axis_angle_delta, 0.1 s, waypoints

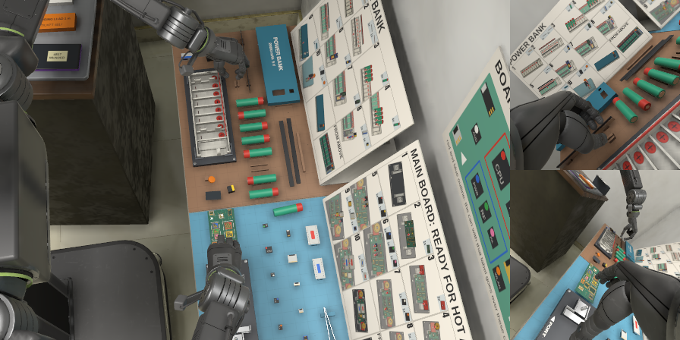R 408 -101 935, 0 0 -100, 9 100 0, 81, tips 13 -10 103, 18 89 104, 3 90 105, -11 90 102, -24 88 86. L 501 359 916, 7 -1 -100, -100 7 -7, 13, tips 13 -26 104, 20 -52 105, 5 -52 105, -8 -34 55, -18 -33 50. Base. Camera 417 -417 2140, 7 39 -92, 99 -16 1

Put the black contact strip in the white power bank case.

right position: 0.0 0.0 0.0; rotation: -0.23 0.08 -0.97 0.8; index: 0.0 0.0 0.0
left position: 4.0 6.8 -0.6; rotation: 0.08 -0.58 -0.81 1.1; thumb: 0.0 0.0 0.0; index: 0.0 0.0 0.0; middle: 0.0 0.1 0.0; little: 0.0 0.0 0.0
base: 0.0 0.0 0.0
